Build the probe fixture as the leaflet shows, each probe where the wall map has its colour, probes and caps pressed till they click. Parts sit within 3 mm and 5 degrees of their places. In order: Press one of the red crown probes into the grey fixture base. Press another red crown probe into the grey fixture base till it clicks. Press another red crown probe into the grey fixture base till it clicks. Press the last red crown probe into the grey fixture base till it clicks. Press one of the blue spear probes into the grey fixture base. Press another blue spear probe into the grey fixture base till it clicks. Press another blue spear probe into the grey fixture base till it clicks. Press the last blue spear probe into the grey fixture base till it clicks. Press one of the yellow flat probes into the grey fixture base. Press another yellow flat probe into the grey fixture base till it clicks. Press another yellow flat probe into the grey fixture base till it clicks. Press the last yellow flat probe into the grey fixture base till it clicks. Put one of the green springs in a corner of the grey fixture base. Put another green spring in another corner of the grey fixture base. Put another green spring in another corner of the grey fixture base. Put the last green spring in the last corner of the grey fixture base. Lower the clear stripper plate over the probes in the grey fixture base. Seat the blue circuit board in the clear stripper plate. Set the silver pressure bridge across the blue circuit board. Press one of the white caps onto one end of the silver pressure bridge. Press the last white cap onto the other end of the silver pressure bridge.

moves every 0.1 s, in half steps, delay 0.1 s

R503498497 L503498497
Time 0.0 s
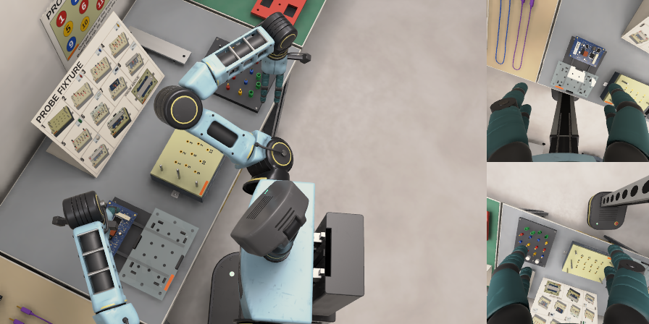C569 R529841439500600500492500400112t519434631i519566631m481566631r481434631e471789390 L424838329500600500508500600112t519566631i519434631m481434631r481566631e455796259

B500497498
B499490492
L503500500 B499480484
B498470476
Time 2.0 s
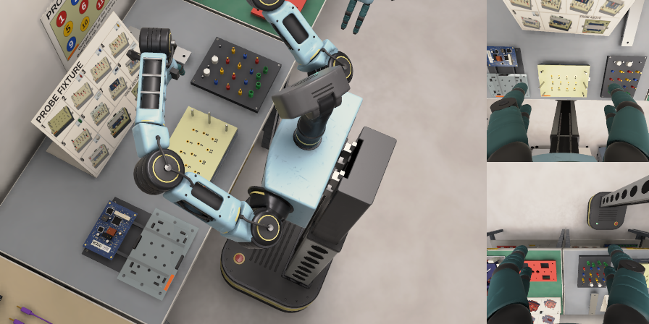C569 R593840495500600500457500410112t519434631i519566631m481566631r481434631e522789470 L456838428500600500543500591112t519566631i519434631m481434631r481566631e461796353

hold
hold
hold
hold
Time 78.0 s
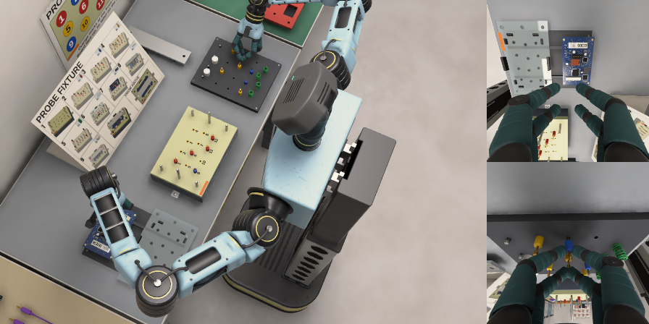C569 R513912502478587455590500456005t519492629i519513630m481505630r481495630e589832501 L421878357500600500410500544022t519519631i519481631m481481631r481519631e461814292

R473418433500492500500t500513494i500477488m500479488r500521488
R465418417500490500500t500517491i500473485m500475484r500525484
R461420404500488500500t500520489i500469481m500471480r500529480
R458426398498488501500t500523487i500465477m500468476r500532476
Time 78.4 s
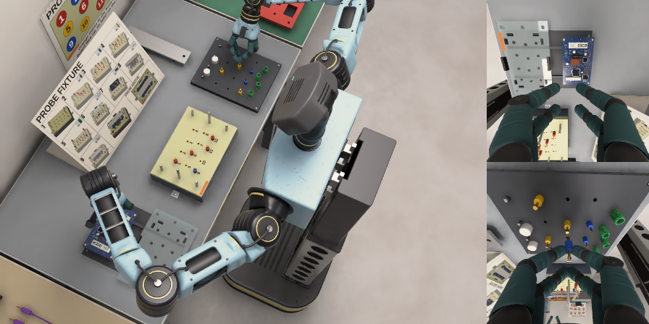C569 R509899492480587455592500460006t519491630i519513630m481505630r481495630e592829500 L421878357500600500410500544022t519519631i519481631m481481631r481519631e461814292

R456430393498488501500t500525485i500462473m500465472r500535472
R455434391498488501500t500527482i500459468m500462467r500538467
R454440389498488501500e444508518
R453444387498486501500e433504518
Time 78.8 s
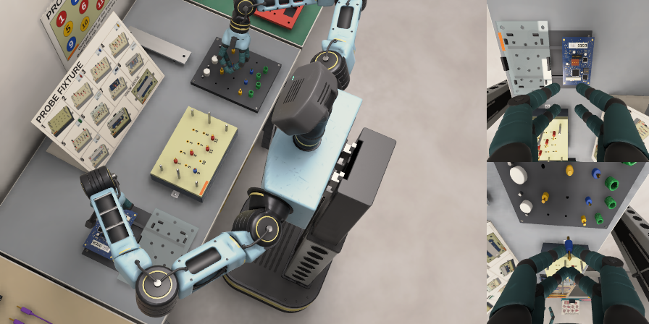C569 R501888474483587454594500466005t519492629i519512630m481505630r481496630e587830502 L421878357500600500410500544022t519519631i519481631m481481631r481519631e461814292

R452450385498486501500t500526483
R453458383498486501500
R451468379498486501500
R451480377498486501500
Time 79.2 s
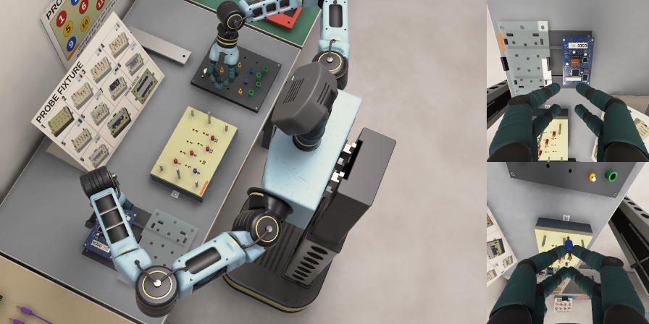C569 R493880455487587452597500474005t519492629i519512630m481505630r481496630e575831504 L421878357500600500410500544022t519519631i519481631m481481631r481519631e461814292

R451500379498488501500
R451520384498488501500
R459552400498490501500e399522479
R467576421498492501500e421530478
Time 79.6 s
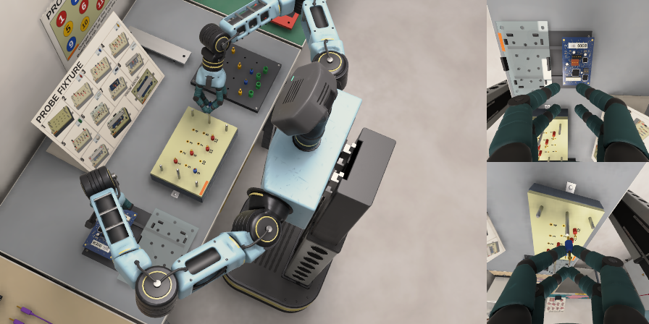C569 R484881435491587451598499481005t519492629i519512630m481505630r481496630e556834504 L421878357500600500410500544022t519519631i519481631m481481631r481519631e461814292

R480590448
R491588471499498503500
R498574487
R503558496
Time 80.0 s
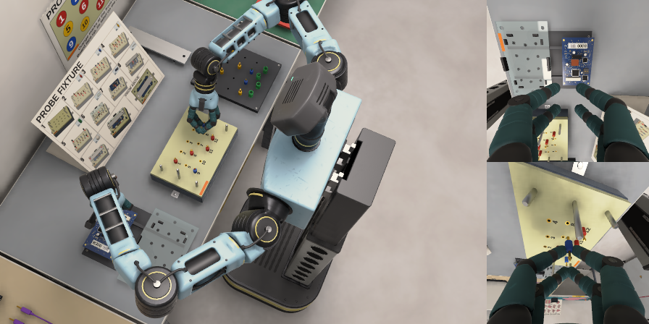C569 R480894426493587450599499484005t519492629i519512630m481505630r481496630e545839500 L421878357500600500410500544022t519519631i519481631m481481631r481519631e461814292

R503536501501500502500
Rt500524485i500461471m500465470r500535470
R503506501t500519490i500467479m500471479r500529479
Rt500513494i500475486m500478486r500522486
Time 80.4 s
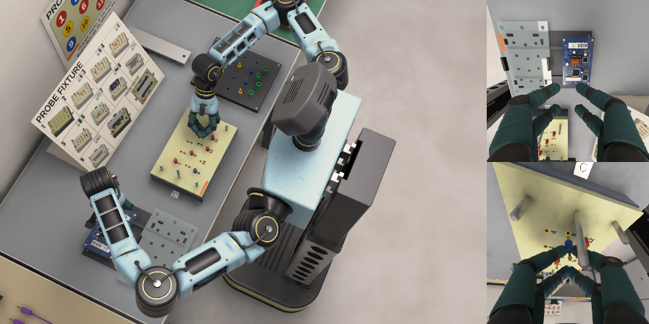C569 R480900426492587451599500485005t519492629i519512630m481505630r481495630e545842499 L421878357500600500410500544022t519519631i519481631m481481631r481519631e461814292

Rt500511495i500479489m500482489r500518489
hold
Rm500481489
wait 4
R503500501
hold
hold
R502500499500506500500
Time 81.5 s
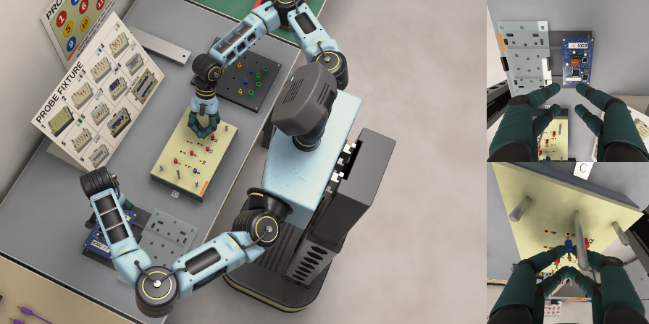C569 R480901426492587451599500485006t519491630i519513630m481505630r481495630e545842500 L421878357500600500410500544022t519519631i519481631m481481631r481519631e461814292

R500502500500514500500
R500504500500518500500
R501504502500520500500
R503506501
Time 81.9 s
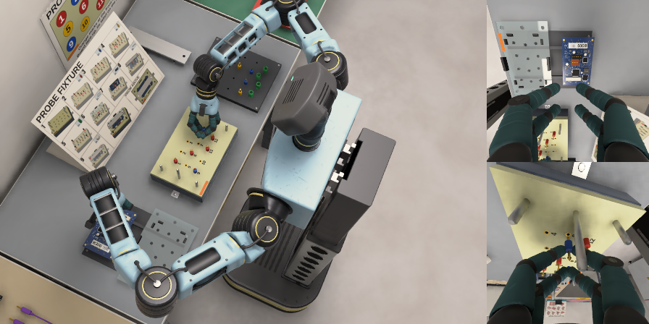C569 R480901426489587451598500479006t519491630i519513630m481505630r481495630e546842500 L421878357500600500410500544022t519519631i519481631m481481631r481519631e461814292

R503506501500508500500
R502506499
R501506497
R501506497
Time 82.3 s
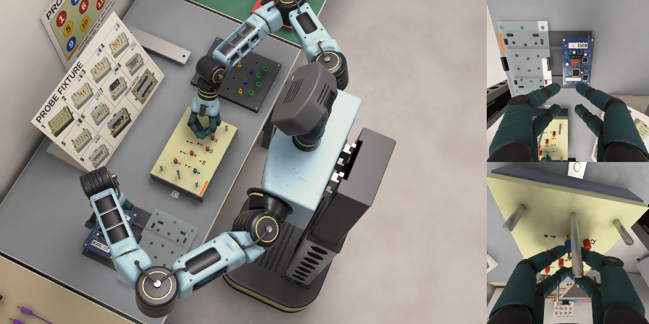C569 R480902426487587452596500473006t519491630i519513630m481505630r481495630e547842500 L421878357500600500410500544022t519519631i519481631m481481631r481519631e461814292

R502506499
R503504501
hold
hold
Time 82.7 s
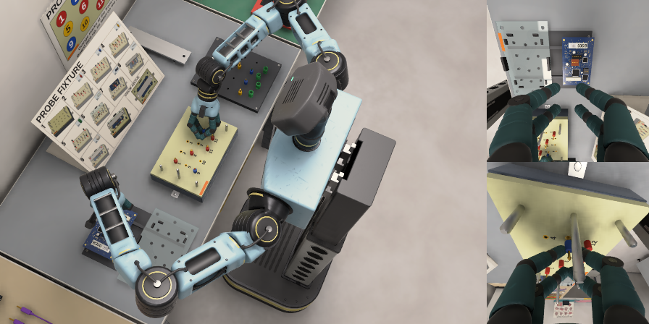C569 R480903426487587452596500473006t519491630i519513630m481505630r481495630e546843500 L421878357500600500410500544022t519519631i519481631m481481631r481519631e461814292

Rt500514494i500476487m500479487r500521487
Rt500516492i500472484m500475484r500525484
Rt500519490i500468480m500471480r500529480
R502504499t500523486i500463474m500466473r500534473
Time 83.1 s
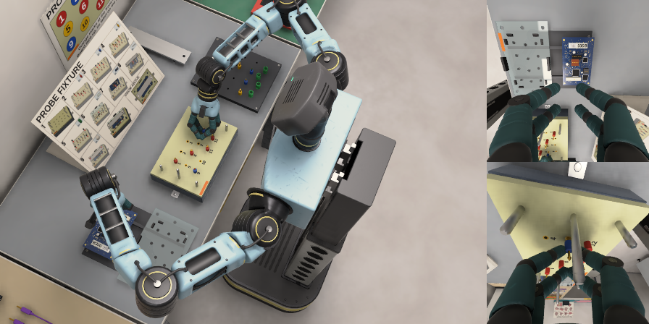C569 R480903426487587452596500473006t519491630i519512630m481505630r481495630e546843500 L421878357500600500410500544022t519519631i519481631m481481631r481519631e461814292

R502512499t500526484i500460470m500463469r500536469
R502518499t500527483i500459468m500462467r500538467
R501522502
R501522502t500526484
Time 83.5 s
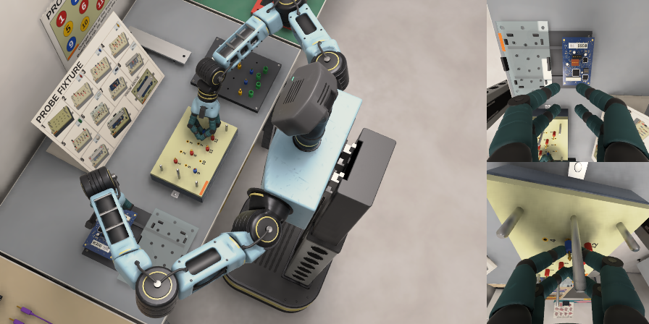C569 R480904426487587452596500473005t519492629i519512630m481505630r481496630e546843500 L421878357500600500410500544022t519519631i519481631m481481631r481519631e461814292

hold
hold
hold
hold
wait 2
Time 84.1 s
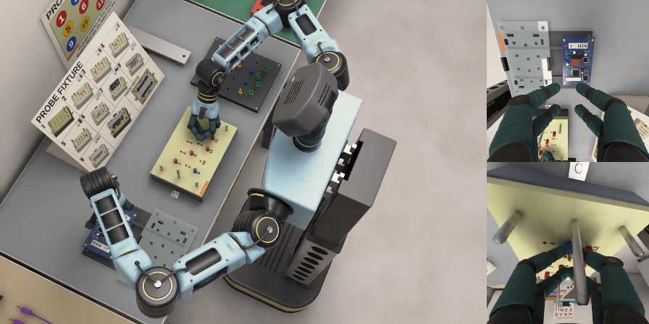C569 R480906426487587452596500473005t518492629i519512630m481505630r481496630e546844499 L421878357500600500410500544022t519519631i519481631m481481631r481519631e461814292

hold
R503506501t500514493i500476487m500478486r500522486
R503504501t501500500i500499500m500501500r500501500
R503502501t500498500i500502500m500502500r500498500
Rt500496500i500504500m500504500r500496500
R502498499t500494500i500505500m500508500r500491500
R502494499t500493501i500506500m500508500r500491500
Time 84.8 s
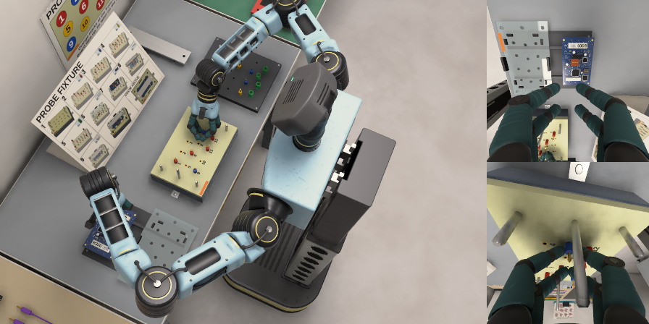C569 R480906426487587452596500473010t518489630i519515631m481508630r481493630e546844499 L421878357500600500410500544022t519519631i519481631m481481631r481519631e461814292

R502480499t500496502i500503501m500508501r500492501
R504462500t500498501i500500501r500495501
R507436506500498500500
R514416515500494500500i500498500
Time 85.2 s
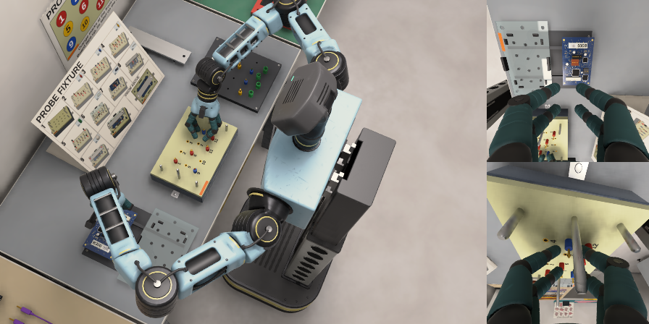C569 R480903426486587452596500473021t518483631i519519631m481516631r481484631e546843500 L421878357500600500410500544022t519519631i519481631m481481631r481519631e461814292

R528406535500488500500r500499500
R543410557500480500500
R559434578498472501500
R570464595500466500500
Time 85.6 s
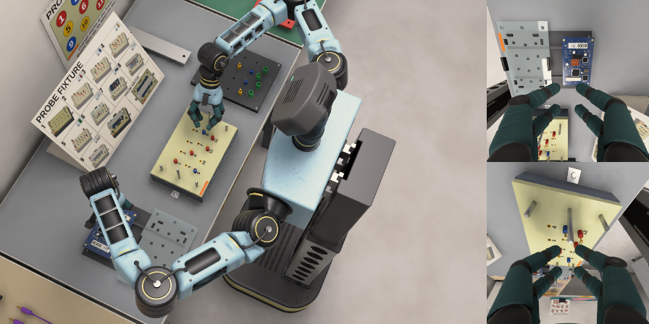C569 R483889431489587452597500478019t518483631i519518631m481517631r481483631e552837502 L421878357500600500410500544022t519519631i519481631m481481631r481519631e461814292

R576496603499462498500
R577518605499462498500
R576536603499462498500
R574548600499464498500
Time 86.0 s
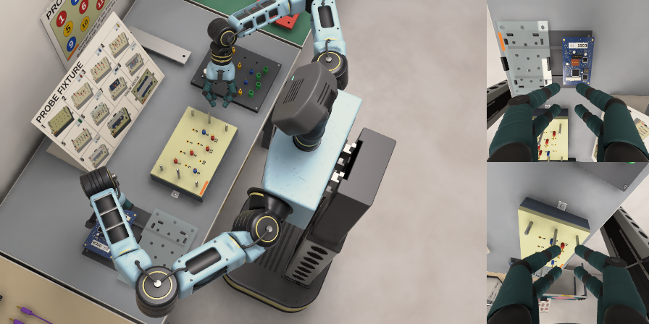C569 R495886448498587450600501497019t518483631i519518631m481517631r481483631e567834504 L421878357500600500410500544022t519519631i519481631m481481631r481519631e461814292

R572558596502466499500
R569568594502466499500
R566578588502468499500
R560584580502472499500
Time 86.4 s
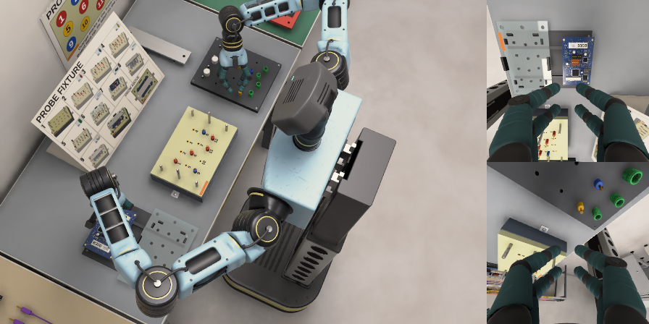C569 R507895464508586450599501517019t518483631i519518631m481517631r481483631e577834504 L421878357500600500410500544022t519519631i519481631m481481631r481519631e461814292

R548582564502478499500
R536578547502484499500
R522566527502490499500
R512552512
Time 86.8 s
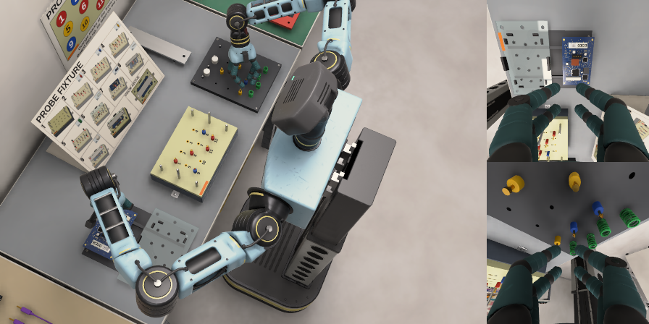C569 R515909476515586452595500530019t518483631i519518631m481517631r481483631e579836503 L421878357500600500410500544022t519519631i519481631m481481631r481519631e461814292

R506532504e486502502
Re492498502
hold
hold
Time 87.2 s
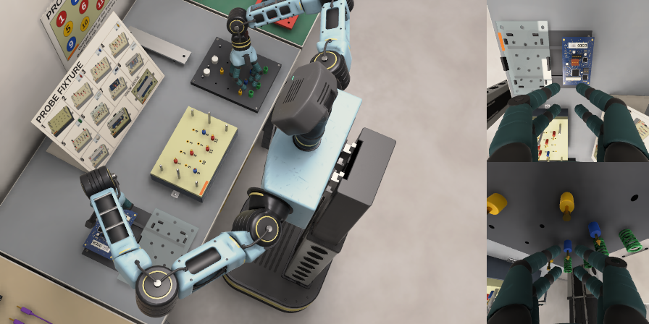C569 R516916478516586452595500532019t518483631i519518631m481517631r481483631e578837503 L421878357500600500410500544022t519519631i519481631m481481631r481519631e461814292

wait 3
Rt500504500i500495500m500495500r500505500
hold
Rt500504500i500495500m500495500
Rt500504500i500495500m500495500r500505500
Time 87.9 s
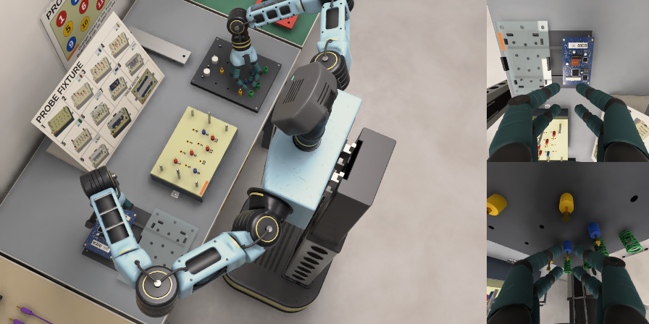C569 R516916478516587453595500532014t518485631i519515631m481514631r481485631e578837503 L421878357500600500410500544022t519519631i519481631m481481631r481519631e461814292

Rt500504500i500495500m500495500r500505500
Rt500499500i500499500m500495500r500505500
Rt500499500m500495500r500505500
Ri500500499m500495500r500505500
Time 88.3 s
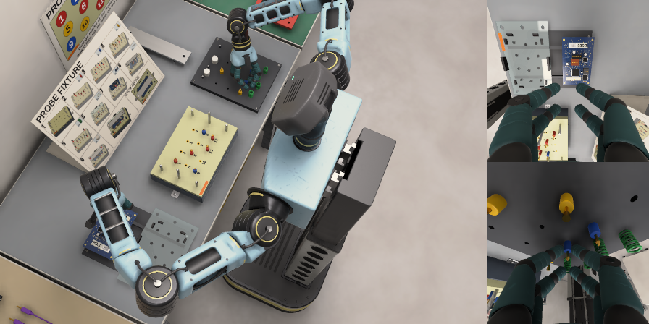C569 R516916478516587453595500532009t518487631i519512632m481509631r481491631e578837503 L421878357500600500410500544022t519519631i519481631m481481631r481519631e461814292

Rt500507497i500489495m500492496r500508496
Rt500519491i500472485m500476485r500524485
Rt500528483i500460471m500464470r500536470
Rt500530481i500458466m500462466r500538466
